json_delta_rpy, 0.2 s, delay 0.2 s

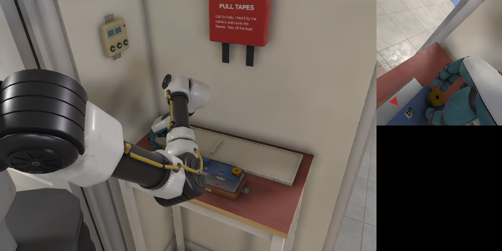R 480 -314 931, 0 0 -100, 29 96 0, 36, tips 15 21 124, 24 72 125, 6 73 125, -10 40 66, -21 39 59. Base. Camera -312 -335 1525, 84 -6 -54, -11 -99 -6

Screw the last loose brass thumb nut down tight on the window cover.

{"arm": {"position": {"x": 0.5, "y": -0.2, "z": -0.9}, "rotation": {"roll": 0.0, "pitch": 0.0, "yaw": -6.4}, "grip": 0.16, "thumb": {"thumb_x": 0.1, "thumb_y": 11.2, "thumb_z": 0.3}, "index": {"index_x": 0.0, "index_y": -11.8, "index_z": 0.1}, "middle": {"middle_x": 0.0, "middle_y": -11.3, "middle_z": 0.0}}}
